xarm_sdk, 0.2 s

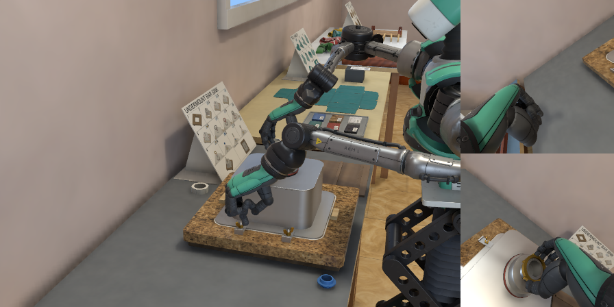R 446 -24 1010, -1 1 -100, 100 -1 -1, 54, tips 14 14 124, 21 82 126, 4 82 126, -13 75 122, -27 78 109. L 421 415 1003, 1 0 -100, -100 -9 -1, 0, tips 22 -44 81, 17 -48 125, 6 -43 75, -10 -40 66, -22 -38 60. Base. Camera 167 1330 1513, 28 -89 -36, -95 -30 0
right.set_servo_cartesian([445.7, -24.4, 1009.7, -179.6, -0.4, 89.2])
right.set_gripper_position(474)
right.move_thumb(14.5, 13.7, 124.4)
right.move_index(21.1, 82.0, 125.7)
right.move_middle(4.0, 82.5, 125.5)
right.move_ring(-12.7, 75.2, 121.7)
right.move_little(-27.2, 77.6, 109.4)
left.set_servo_cartesian([421.0, 414.7, 1003.0, -179.6, -0.2, -85.0])
left.set_gripper_position(0)
left.move_thumb(21.5, -43.7, 80.5)
left.move_index(17.3, -47.8, 124.5)
left.move_middle(5.8, -43.3, 74.5)
left.move_ring(-10.0, -40.5, 66.3)
left.move_little(-22.2, -38.4, 59.7)
base.move(0.0, 0.0, 0.0)

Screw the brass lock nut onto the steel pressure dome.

right.set_servo_cartesian([445.8, -24.3, 1001.3, -179.7, -0.4, 89.2])
right.set_gripper_position(343)
right.move_thumb(16.5, 41.8, 118.4)
right.move_index(20.1, 64.0, 123.5)
right.move_middle(4.8, 71.5, 123.5)
right.move_ring(-12.6, 75.8, 121.7)
right.move_little(-27.2, 77.5, 109.4)
left.set_servo_cartesian([420.9, 414.6, 1003.0, -179.6, -0.2, -85.0])
left.move_thumb(21.5, -43.7, 80.6)
left.move_index(17.3, -48.0, 124.6)
left.move_middle(5.8, -43.3, 74.4)
left.move_ring(-10.4, -40.2, 66.3)
left.move_little(-22.7, -38.3, 60.5)
base.move(0.0, 0.1, 0.0)
